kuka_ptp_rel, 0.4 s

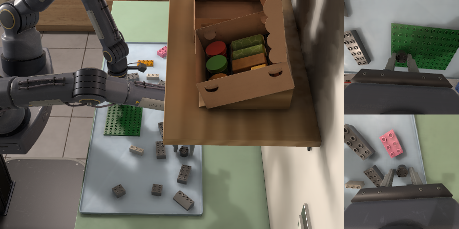R joints 3 72 10 50 -33 63 -59, 648 -171 25, 0 0 -100, 97 -25 0, 44. L joints -26 53 -10 109 -25 27 41, 416 65 34, 1 0 -100, -1 -100 0, 30. Torso joints 531. Base. Camera 646 -1363 1449, -2 69 -72, 100 2 -1

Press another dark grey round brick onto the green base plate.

R: PTP_REL {A1 0.03, A2 0.51, A3 0.05, A4 -0.90, A5 0.07, A6 0.44, A7 -0.32}
R: GRIP(1.3)
L: PTP_REL {A1 0.38, A2 1.07, A3 -0.15, A4 -0.42, A5 -0.11, A6 -0.70, A7 -0.10}
L: GRIP(0.4)
